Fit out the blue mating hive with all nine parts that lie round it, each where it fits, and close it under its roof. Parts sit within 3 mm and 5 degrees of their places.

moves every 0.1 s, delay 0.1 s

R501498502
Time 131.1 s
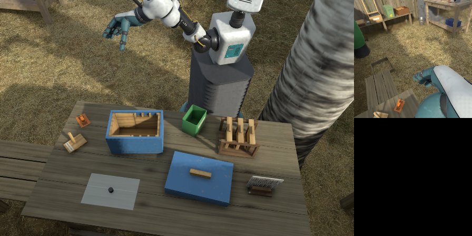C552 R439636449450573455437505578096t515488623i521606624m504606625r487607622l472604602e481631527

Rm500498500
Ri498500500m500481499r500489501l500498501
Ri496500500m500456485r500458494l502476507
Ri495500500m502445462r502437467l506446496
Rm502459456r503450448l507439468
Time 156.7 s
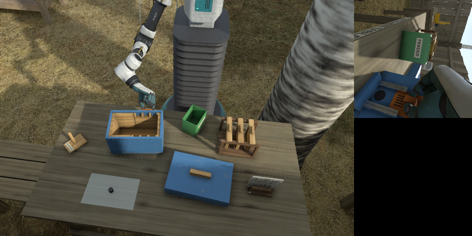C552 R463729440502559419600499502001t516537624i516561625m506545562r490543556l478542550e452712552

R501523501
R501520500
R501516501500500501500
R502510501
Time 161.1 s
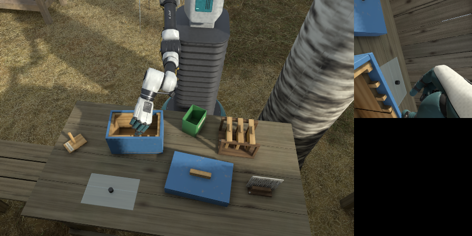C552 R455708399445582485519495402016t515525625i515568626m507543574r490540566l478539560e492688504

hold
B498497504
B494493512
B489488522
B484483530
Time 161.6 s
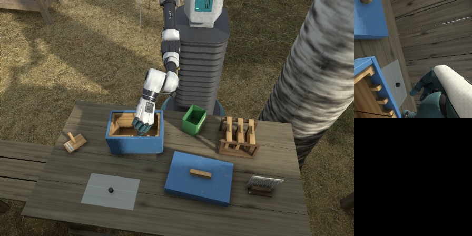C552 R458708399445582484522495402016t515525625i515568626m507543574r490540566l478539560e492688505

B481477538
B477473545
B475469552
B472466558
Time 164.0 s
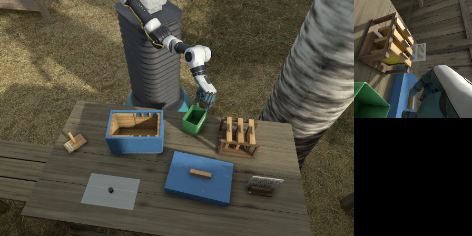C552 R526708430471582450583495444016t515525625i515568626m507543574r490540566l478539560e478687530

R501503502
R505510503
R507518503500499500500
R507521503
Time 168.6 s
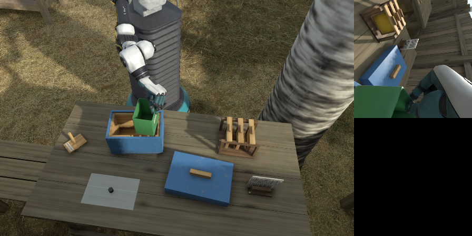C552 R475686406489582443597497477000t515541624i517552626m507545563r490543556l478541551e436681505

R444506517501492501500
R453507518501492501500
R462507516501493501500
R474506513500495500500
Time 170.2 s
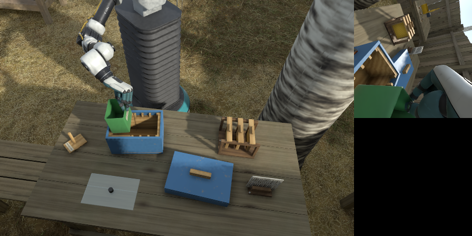C552 R444693415506582444599489493000t515540624i517552626m507545563r490543556l478541551e391679513

R501507502
R502508502
R502510502
R501511502
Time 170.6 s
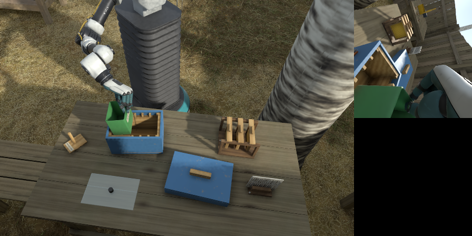C552 R444697415507582443599486493000t515540624i517552626m507545563r490543556l478541551e390680515

hold
R501501501
hold
hold
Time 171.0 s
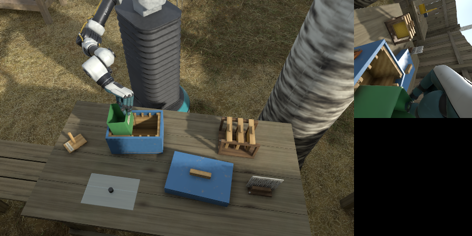C552 R445700415507582443599486493000t515540624i517552626m507545563r490543556l478541551e391681515

R500497502
R501502502500500501500
R502511502500500502500
R504523502500499504500
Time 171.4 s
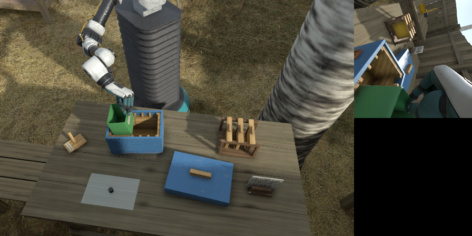C552 R445701415507582443599487493000t515540624i517552626m507545563r490543556l478541551e391681515

R506531502500499506500
R506536502500500507500
R504538502500500506500
R502535502500500505500
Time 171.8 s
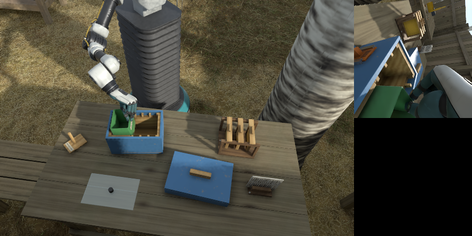C552 R446713415502583444600493493000t515540624i517552626m507545563r490543556l478541551e397687516

R499529502500500504500
R498520502
R498512502
R499505502
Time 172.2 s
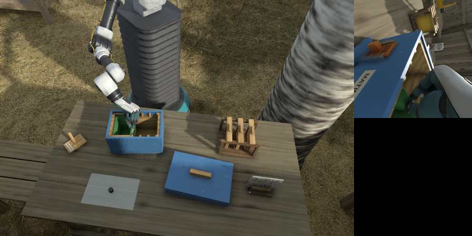C552 R446725415498583444600499494000t515540624i517552626m507545563r490543556l478541551e401692518

R500501502
hold
hold
R500499501t503515494i502486494
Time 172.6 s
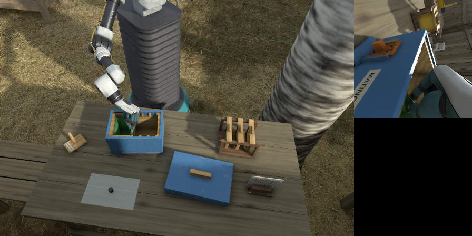C552 R446727415498583444600499494000t515540624i516552626m507545563r490543556l478541551e402693518

R500498501t501500500i501500500
Rt500498500i500502500
Rt500496500i500504500
Rt500493500i499508500m500500502r500499502l500499501
Rt501493500i499509499m500497504r500496504l500499504
Rt500496500i499505500m500499505r500499505l500499503
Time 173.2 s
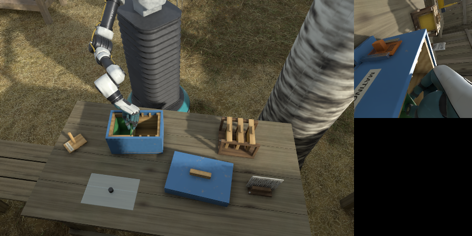C552 R446727415497583444600499493000t515536624i516557626m507545563r490543556l478541551e402693518

Rt500499500m500499508r500499503l501499505
Rr500501504l501499504
R501497502i500499500m500500505l501499504
Rr500501503l500500502
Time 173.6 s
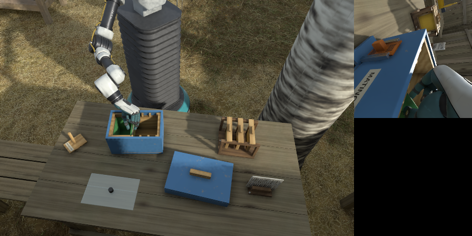C552 R446727415497583444600499493006t515532624i516562626m507543570r490541561l478540556e402693518

Rm499500502r500500502l500500502
R500498502
Rm500500501r500499501
Rr500499501
R498490502500503499500t500488500i499511500
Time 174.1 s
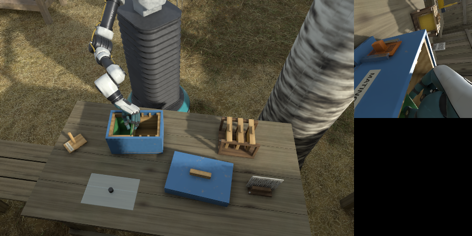C552 R446727416497583444600499493006t515532624i516562626m506543574r490541565l478539560e402693518

R495475503500507499500i499512500
R488464503502514498500
R480462502503520496500
R471469500504525495500
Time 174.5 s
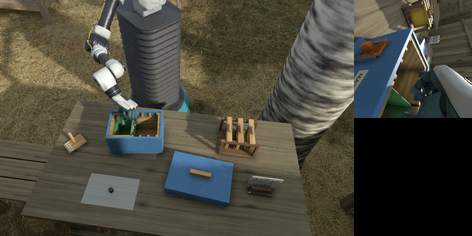C552 R443718416492584446598497481023t515521624i515573626m507543574r490540566l478539560e398691519

R464476497504529494500
R459484496504531493500
R455492495505532493500
R453496494505532494500
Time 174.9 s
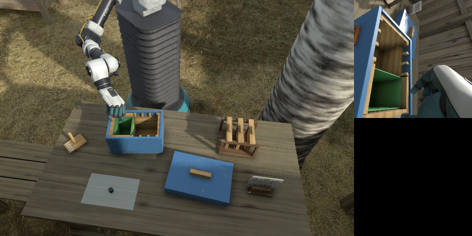C552 R428710415480588456583491445023t515520624i515574626m507543574r490540566l478539560e388685520

R452500494505532494500
R452502494505532494500
R451505494505532494500
R451506493505533494500
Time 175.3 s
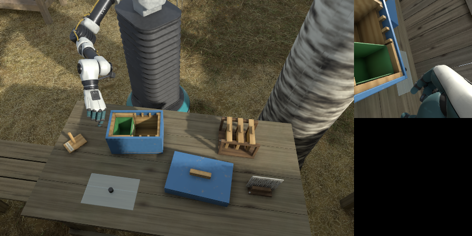C552 R411711413473592470556490418023t515520624i515574626m507543574r490540566l478539560e382681521

R452508494504532494500
R454510494504532494500
R455512494505532494500
R460513495505530494500
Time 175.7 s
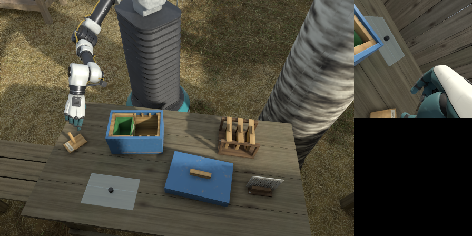C552 R389715411473596491510493401023t515520624i515574626m507543574r490540566l478539560e385681519

R467514496504527495500
R476512498503521497500
R486509500502515498500
R494505501501508499500
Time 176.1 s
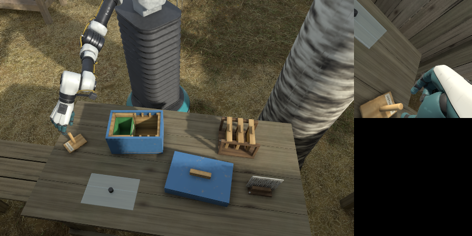C552 R377721409479598504476499403023t515520624i515574626m507543574r490540566l478539560e395681513

R498501502
R500498502500501500500
hold
hold
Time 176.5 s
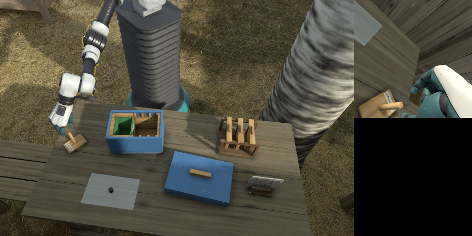C552 R376722409480598506471500404023t515520624i515574626m507543574r490540566l478539560e398680511

R500506503t500506500i500494500
R499514503
R498519503t500506500i500493500
R498518503t500505500i500493500
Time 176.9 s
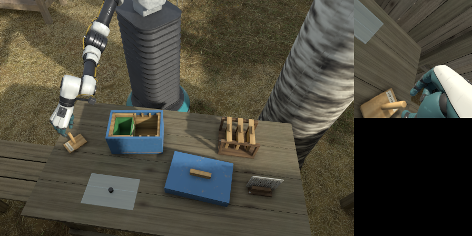C552 R376725410480598506471500404017t515524624i515570626m507543574r490540566l478539560e399681511

R499514503t500504500i500493500
R500509503t500504500i501493500
R500503503t500504500i501493500
Rt500504500i501493500
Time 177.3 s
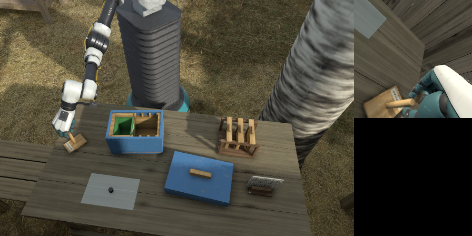C552 R375732410480598506471500404007t515530625i515560626m507543574r490540566l478539560e401682511

Rt500505500i501493500
Rt500502500i500496499
R500498502t500506498i501492497m500500499r500500499l501500499
Rt501511496i502488495m500500497r500500497l501500497
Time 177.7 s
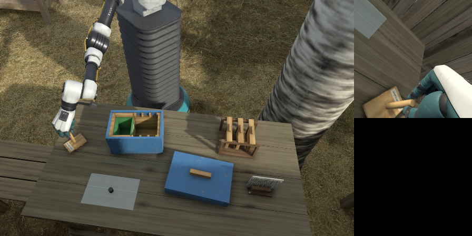C552 R375732410480598506471500404004t515531625i516556627m507543574r490540566l478539560e401682511

Rt502515495i502490495
Rm500500497r500500497l501500497
Rt502513496m500500497r500500497l501500497
Rt501511497i502488496m500500497
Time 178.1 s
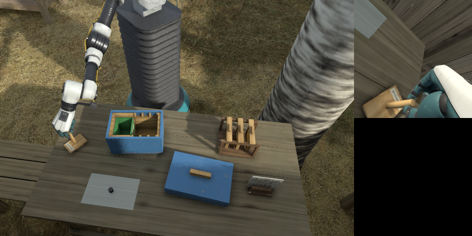C552 R375732410480598506471500404002t515533624i516557626m507543571r490540562l479539556e401682511

R500497503m500500497r500500497l500500498
Rm500500497l500500498
R500497503m500500497r500501497l500500498
hold
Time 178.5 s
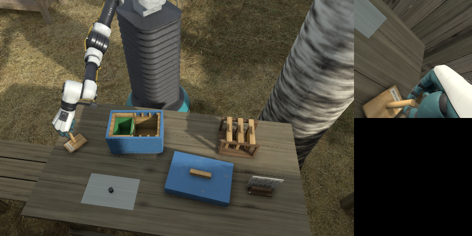C552 R375732410480598506471500404003t515533624i516556626m507544567r490540559l479539554e401682511

Rm500500497l500501498
hold
R501495503t502511497m500501498r499501499
R501492503
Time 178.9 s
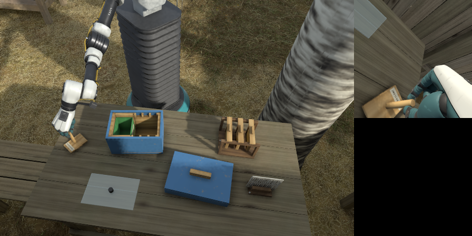C552 R375732410480598506471500404003t515533624i516556626m507544564r490541557l479540552e401682511

R501485503500499500500m500501499r500501499l500501499
R502475503500498500500
R506463503500496500500
R511454503500494500500
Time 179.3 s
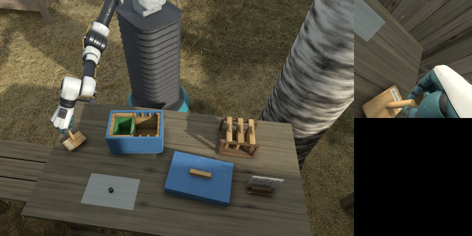C552 R375726410480598506473500404003t515532624i516556626m507545563r490542556l478541551e398682512

R518449504500492500500
R526448505500489500500
R535451506500487500500
R542456507500485500500
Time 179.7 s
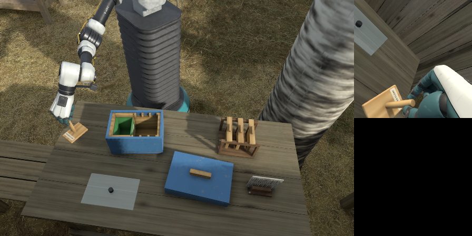C552 R383707411479598503484500401003t515532624i516556626m507545563r490542556l478541551e393678512

R548463507501484499500
R552469507501482499500
R555475507500482500500
R557480508500481500500
